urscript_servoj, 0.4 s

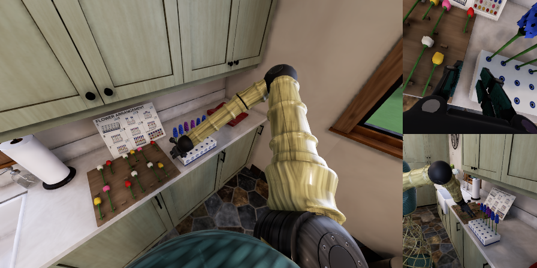R joints 116 47 37 125 39 46 95, 708 -221 117, 58 8 -81, 13 -99 0, 40. Torso joints 832. Base. Camera 123 -46 770, 65 -41 -64, -53 -85 0
servoj([2.0269, 0.8209, 0.6439, 2.1818, 0.6839, 0.7998, 1.6617])
rq_move(163)
set_torso([0.832])
set_base([0.000, 0.000, 0.0000])

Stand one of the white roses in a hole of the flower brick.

servoj([2.0626, 0.5723, 0.6283, 2.0391, 1.2723, 0.7193, 1.3998])
